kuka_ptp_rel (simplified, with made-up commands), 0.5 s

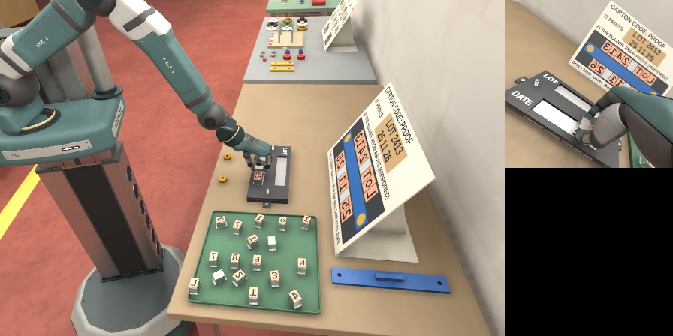R joints -80 50 104 -12 14, 136 589 49, -14 5 -99, 35 94 0, 11, tips 15 28 124, 15 63 126, 7 44 71. Torso joints 765. Base. Camera 885 461 671, -77 11 -63, 18 98 -5

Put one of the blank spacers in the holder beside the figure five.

PTP_REL {A1 0.24, A2 1.49, A3 -0.08, A4 -1.86, A5 0.30}
GRIP(0.0)
